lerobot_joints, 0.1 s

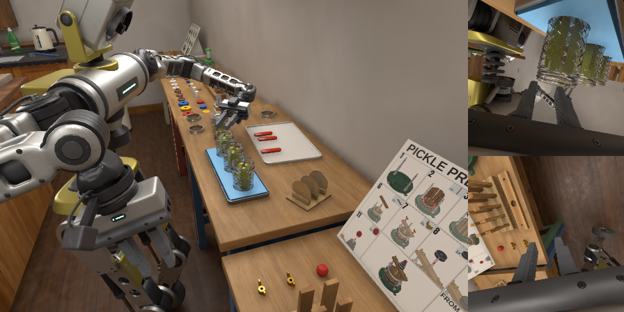R joints 102 105 -84 128 -88 90 95, 316 -421 1062, 29 0 -96, -91 -31 -28, 28. L joints 33 75 -52 96 -31 88 73, 305 249 979, -35 -90 -27, 93 -36 1, 28. Torso joints 437. Base. Camera 478 -705 1413, -12 86 -50, 99 12 -3
{"right_j1.pos": 102.3, "right_j2.pos": 104.6, "right_j3.pos": -84.4, "right_j4.pos": 127.6, "right_j5.pos": -88.4, "right_j6.pos": 90.3, "right_j7.pos": 94.9, "right_grip.pos": 25, "left_j1.pos": 33.3, "left_j2.pos": 75.2, "left_j3.pos": -52.4, "left_j4.pos": 96.3, "left_j5.pos": -30.5, "left_j6.pos": 88.0, "left_j7.pos": 73.4, "left_grip.pos": 25, "t1.pos": 436.9, "forward.pos": 0.0, "left.pos": 0.0, "turn_left.pos": 0.0}

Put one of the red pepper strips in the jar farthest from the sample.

{"right_j1.pos": 102.3, "right_j2.pos": 104.6, "right_j3.pos": -84.4, "right_j4.pos": 127.6, "right_j5.pos": -88.4, "right_j6.pos": 90.2, "right_j7.pos": 94.9, "right_grip.pos": 25, "left_j1.pos": 34.6, "left_j2.pos": 75.8, "left_j3.pos": -51.3, "left_j4.pos": 97.2, "left_j5.pos": -30.3, "left_j6.pos": 88.4, "left_j7.pos": 73.6, "left_grip.pos": 33, "t1.pos": 436.9, "forward.pos": 0.0, "left.pos": 0.1, "turn_left.pos": 0.0}
